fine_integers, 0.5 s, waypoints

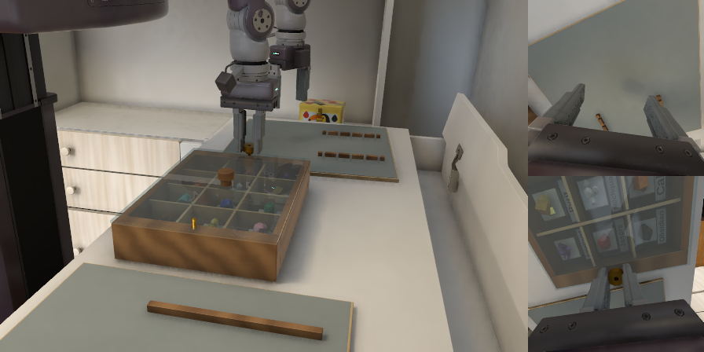R 313 89 82, 0 0 -100, -100 4 0, 23. L 338 361 113, 0 0 -100, 48 88 0, 94. Base. Camera 519 -747 361, -19 91 -37, 98 22 2
31265,8943,8207,-21788,22614,16,2309,33818,36082,11306,-7697,-30458,-32,9360,0,0,0

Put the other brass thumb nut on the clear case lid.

31314,8942,8437,-21799,22625,15,4209,33800,36075,11313,-7695,-30454,-50,9360,13,0,0
